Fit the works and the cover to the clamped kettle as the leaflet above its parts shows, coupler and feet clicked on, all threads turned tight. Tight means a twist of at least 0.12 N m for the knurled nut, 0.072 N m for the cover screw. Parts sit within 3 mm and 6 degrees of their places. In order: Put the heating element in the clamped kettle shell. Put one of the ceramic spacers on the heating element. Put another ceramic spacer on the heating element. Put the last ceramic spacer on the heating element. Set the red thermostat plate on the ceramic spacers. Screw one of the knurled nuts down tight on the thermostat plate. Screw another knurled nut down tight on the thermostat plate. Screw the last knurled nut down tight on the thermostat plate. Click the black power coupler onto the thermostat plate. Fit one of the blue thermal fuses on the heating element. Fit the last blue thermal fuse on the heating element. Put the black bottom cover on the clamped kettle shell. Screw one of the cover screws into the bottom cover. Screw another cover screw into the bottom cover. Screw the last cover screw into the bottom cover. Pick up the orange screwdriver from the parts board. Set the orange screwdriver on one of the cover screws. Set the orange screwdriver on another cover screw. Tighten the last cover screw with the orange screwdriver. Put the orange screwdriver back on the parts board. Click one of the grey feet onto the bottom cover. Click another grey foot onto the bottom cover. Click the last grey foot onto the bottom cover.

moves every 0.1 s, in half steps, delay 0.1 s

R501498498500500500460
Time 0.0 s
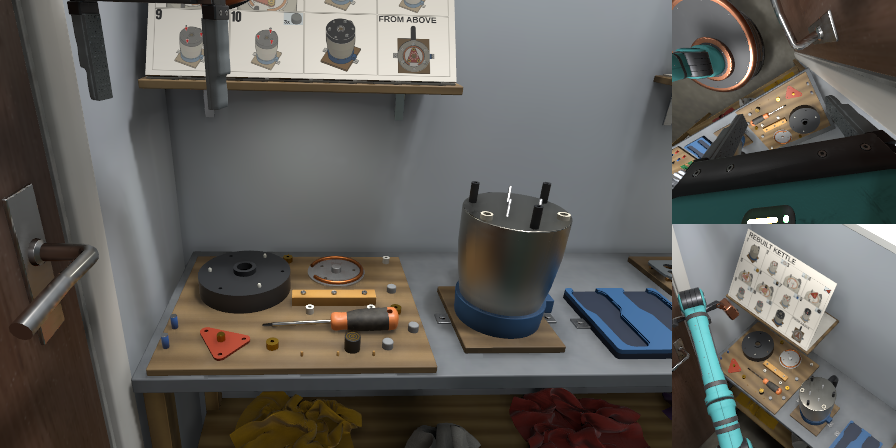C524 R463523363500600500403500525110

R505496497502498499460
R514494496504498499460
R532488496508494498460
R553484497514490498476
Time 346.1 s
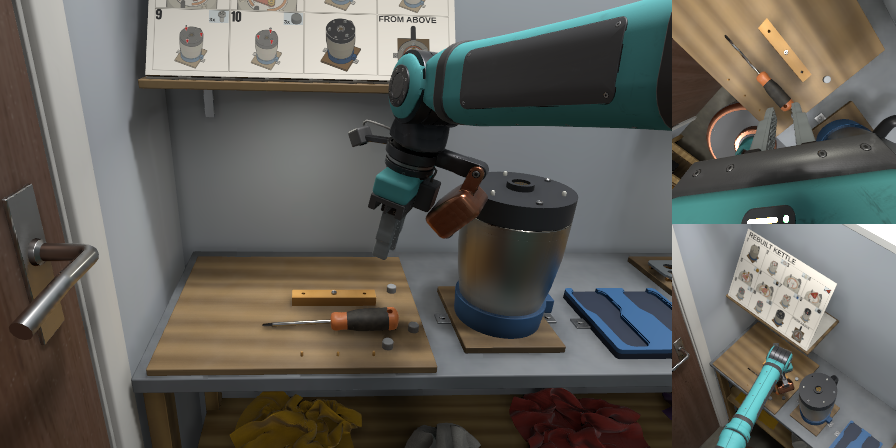C524 R521582404482598510542498591023

R439568536504452516500
R448562541502454514500
R455556543499458513500
R462550543498464511500
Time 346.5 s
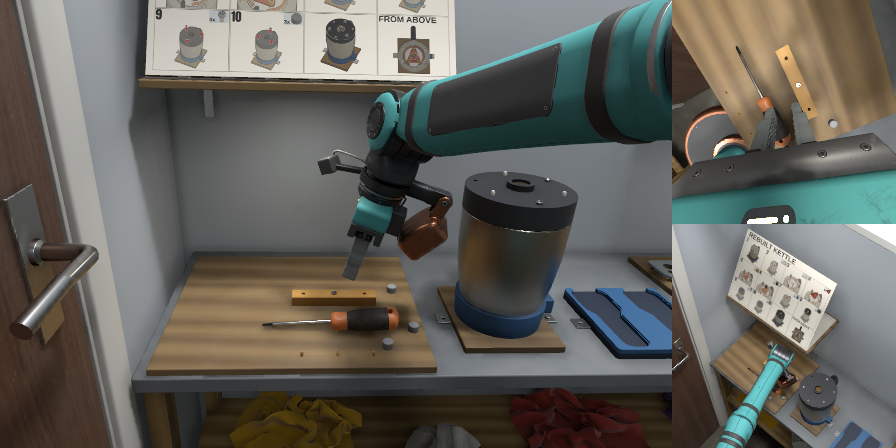C524 R510594410472596506516498599023

R470542537499470508500
R479532527498478506500
R488522516500486504500
hold
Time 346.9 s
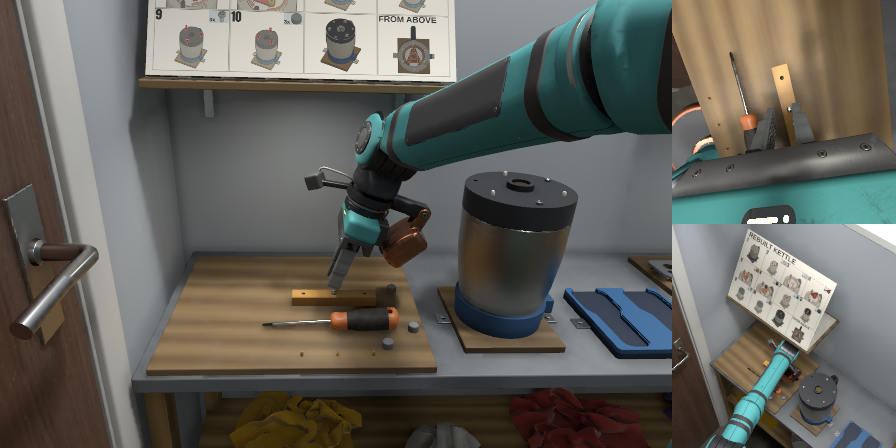C524 R504602417467594499497500600023

R498504502500498502500
hold
hold
hold
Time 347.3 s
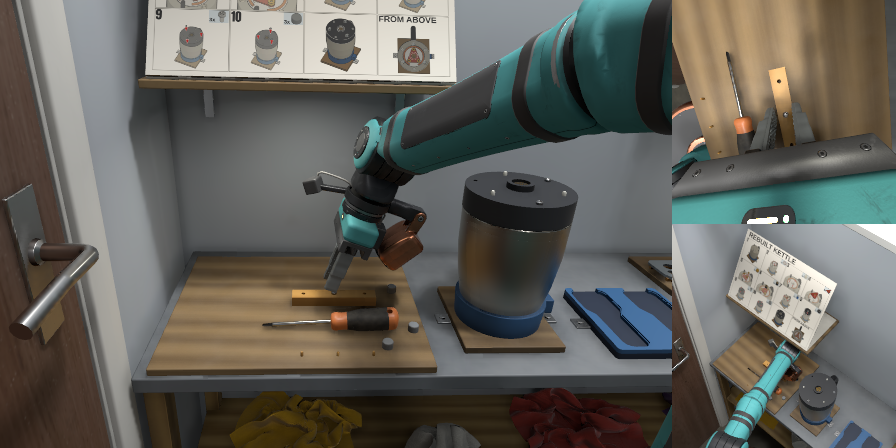C524 R504603418466594498494500600023

hold
R502504496
R502510496
R502516496
R502516498
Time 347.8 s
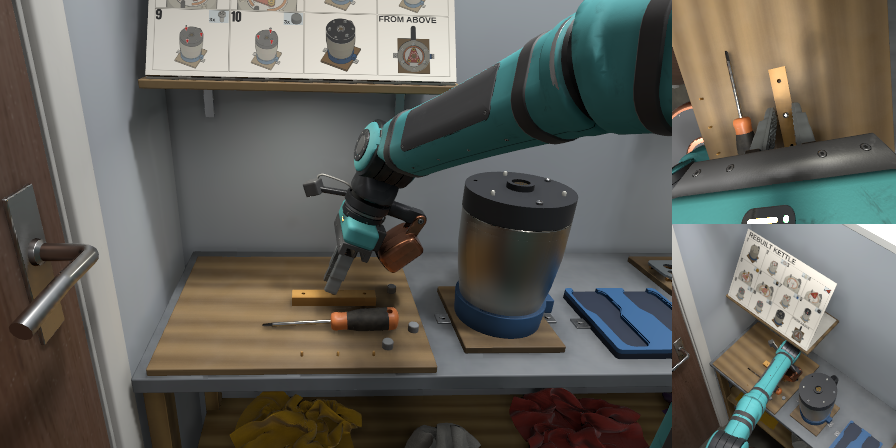C524 R504605418466594498494500600023

R502512498
hold
hold
R500498498500500500477
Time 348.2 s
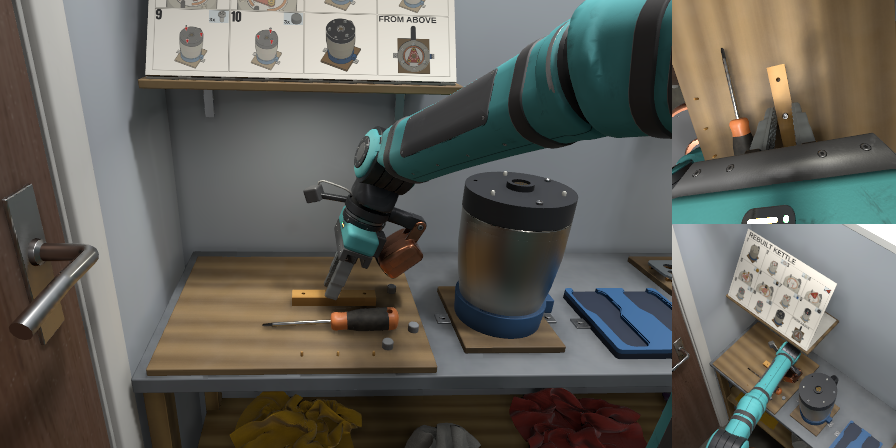C524 R504607418466594498494500600023

hold
hold
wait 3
R500492498
R500484498
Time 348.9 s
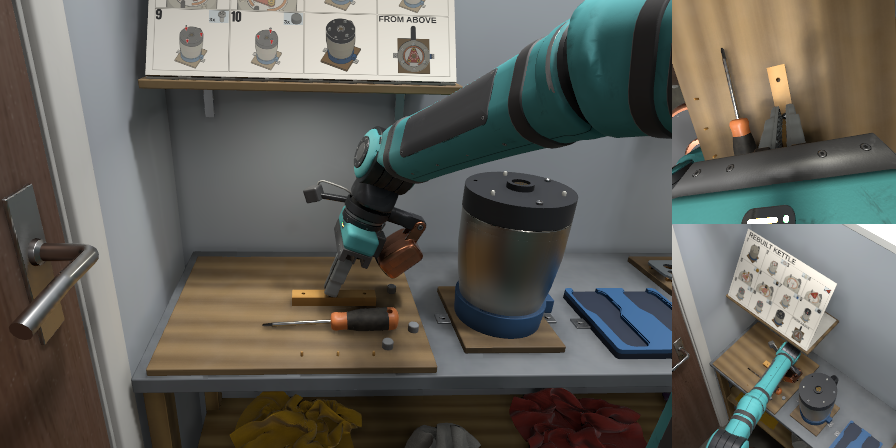C524 R504607418466594498494500600008

R500474498
R502468496
R505464490502506500500
R509460480502512502500
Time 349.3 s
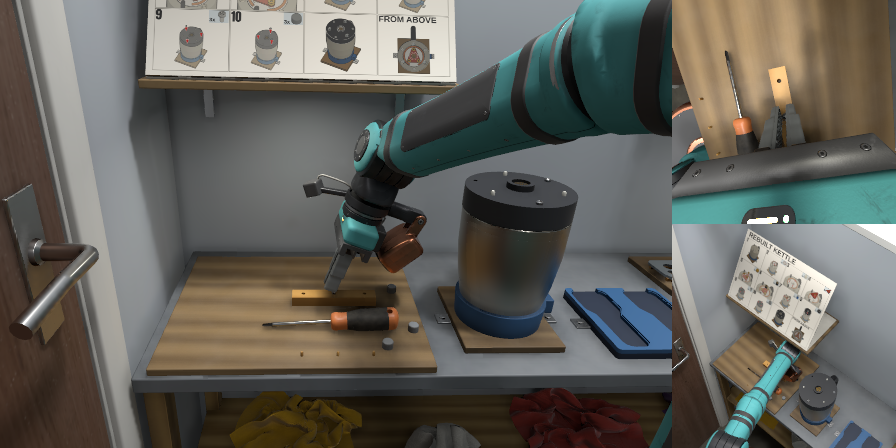C524 R504604418466594498494500600008

R514454467504520502500
R521448457504528502500
R528438452504534500500
R536428453502540500500
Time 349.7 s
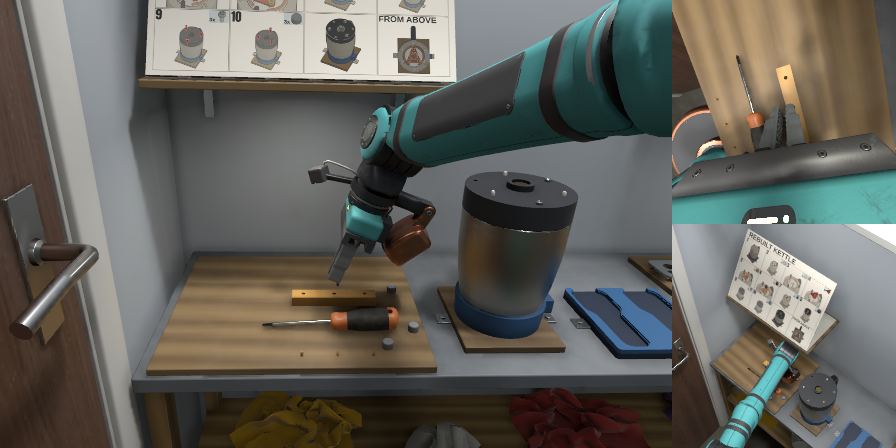C524 R506597414465594503504499600008

R544420458500544500500
R553416466500546500500
R564416474500546502500
R569416480501546502500
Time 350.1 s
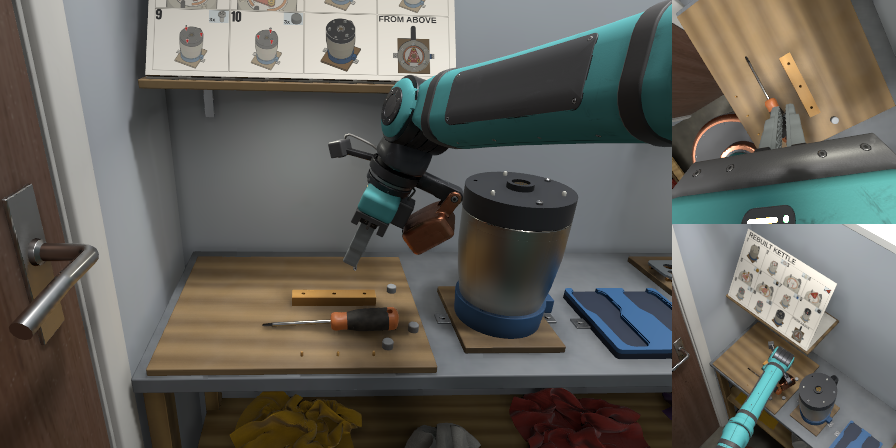C524 R512585407467594512528498596008

R574418488501546504500
R577420492502544504500
R579422499502544504500
R578422504502544503500
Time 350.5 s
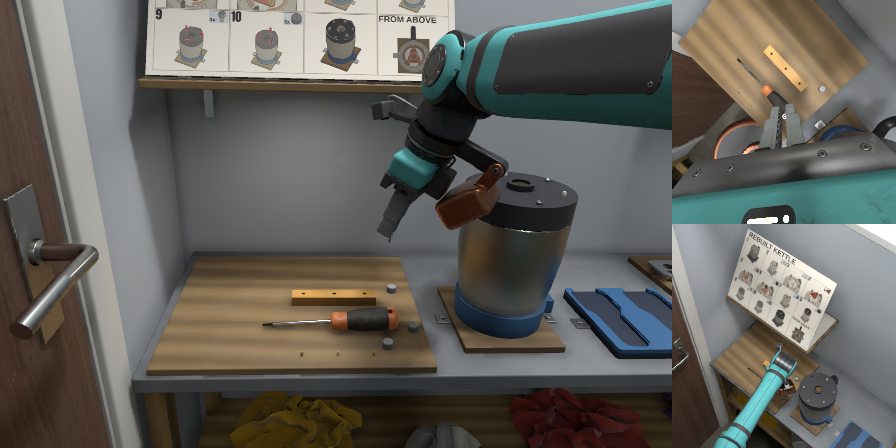C524 R524571404469593521552499585008

R577426512500546503500
R575430517500546503500
R576434520501546501500
R576438522501544501500
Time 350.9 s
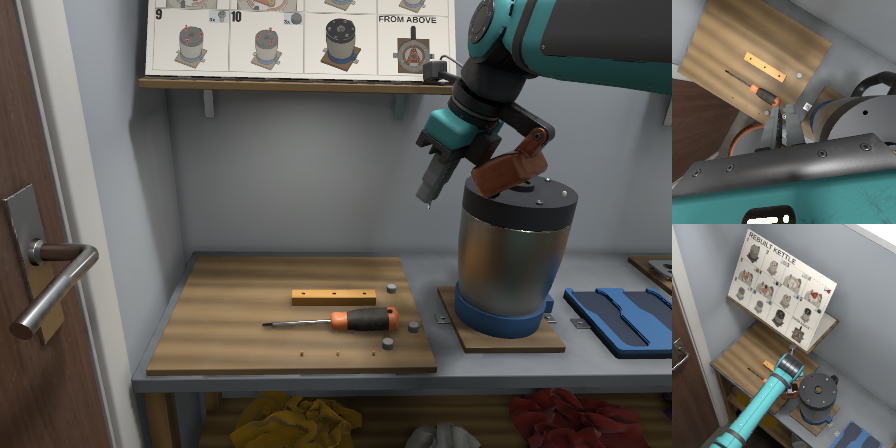C524 R537559406473592528572500569008

R572446526501540498500
R565458530501536498500
R552476541498530496500
R542492547495526497500
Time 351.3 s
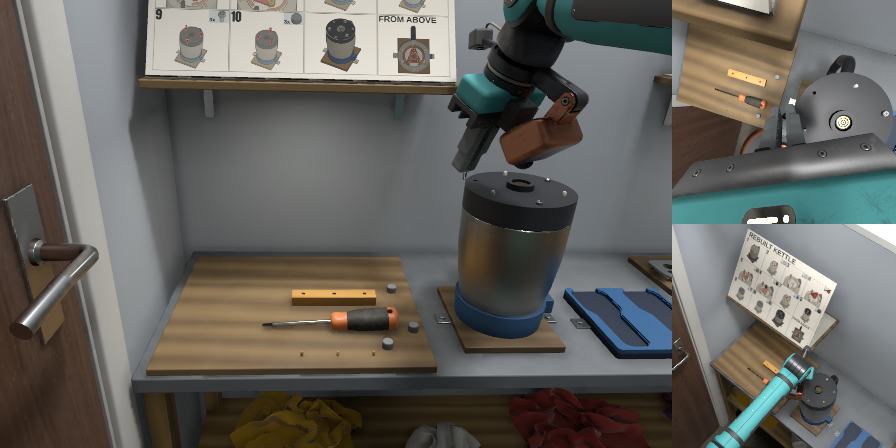C524 R550549410480592534587500550008

R531508554493520496500
R520518551491514496500
R511524535495508498500
R504522517496504498500
